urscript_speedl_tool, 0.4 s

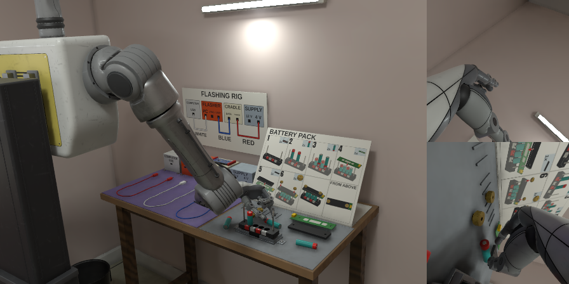R 153 627 1275, 52 56 -65, 78 0 63, 15, tips 15 29 134, 16 73 136, 6 47 80, -11 43 71. L -432 54 1622, 92 -17 36, 39 36 -84, 104, tips 9 10 133, 25 -112 135, 7 -113 135, -11 -113 131. Base. Camera 662, -2 27 96, 100 6 0

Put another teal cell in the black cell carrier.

speedl(in_tool([0.018, 0.001, 0.013, 0.00, 0.00, 0.00]), a=5) # right
rq_move(219) # right
set_thumb([0.000, 0.000, 0.000]) # right
set_index([0.000, 0.000, 0.000]) # right
set_middle([0.000, 0.000, 0.000]) # right
set_ring([0.000, 0.000, 0.000]) # right
speedl(in_tool([0.000, 0.000, 0.000, 0.00, 0.00, 0.00]), a=5) # left
rq_move(0) # left
set_thumb([0.000, 0.000, 0.000]) # left
set_index([0.000, 0.000, 0.000]) # left
set_middle([0.000, 0.000, 0.000]) # left
set_ring([0.000, 0.000, 0.000]) # left
set_base([0.000, 0.000, 0.000])
